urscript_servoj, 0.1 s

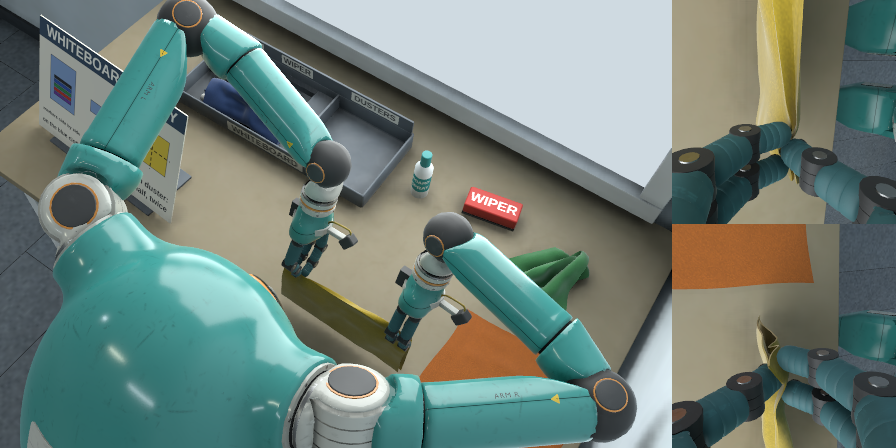R joints 84 74 -54 134 108 -96 -100, 298 -197 136, -31 0 -95, -95 0 31, 0, tips 0 -9 145, 12 4 146, -12 5 145. L joints 128 44 -97 120 -60 66 -90, 294 18 137, -32 0 -95, -95 0 32, 0, tips 0 7 145, 12 -4 146, -12 -4 146. Torso joints 409. Base. Camera -176 -375 1264, 44 30 -85, 60 -80 3
servoj([1.4624, 1.2907, -0.9468, 2.3345, 1.8806, -1.6786, -1.7417]) # right
rq_move(255) # right
set_thumb([0.000, -0.009, 0.145]) # right
set_index([0.012, 0.004, 0.146]) # right
set_middle([-0.012, 0.005, 0.145]) # right
servoj([2.2327, 0.7757, -1.6949, 2.0921, -1.0480, 1.1583, -1.5652]) # left
rq_move(255) # left
set_thumb([0.000, 0.007, 0.145]) # left
set_index([0.012, -0.004, 0.146]) # left
set_middle([-0.012, -0.004, 0.146]) # left
set_torso([0.409])
set_base([0.000, 0.000, 0.0000])

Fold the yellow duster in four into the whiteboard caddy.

servoj([1.4457, 1.2795, -0.9623, 2.3198, 1.8648, -1.6810, -1.7514]) # right
set_thumb([0.000, 0.015, 0.130]) # right
set_index([0.012, -0.015, 0.136]) # right
set_middle([-0.012, -0.010, 0.137]) # right
servoj([2.2064, 0.7678, -1.7042, 2.0753, -1.0535, 1.1588, -1.5818]) # left
set_thumb([0.000, -0.019, 0.130]) # left
set_index([0.012, 0.016, 0.136]) # left
set_middle([-0.012, 0.015, 0.136]) # left
